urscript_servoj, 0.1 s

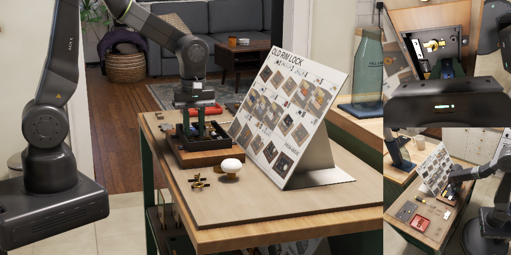R joints 21 23 101 0 56 95, 405 -200 73, 0 0 -100, -91 42 0, 28. Torso joints 365. Base. Camera -429 -1302 542, 57 76 -31, 80 -61 -2
servoj([0.3592, 0.4053, 1.7636, -0.0026, 0.9731, 1.6517])
rq_move(191)
set_torso([0.365])
set_base([0.000, 0.000, 0.0000])

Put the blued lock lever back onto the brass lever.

servoj([0.3578, 0.4131, 1.7688, -0.0021, 0.9600, 1.6531])
rq_move(205)
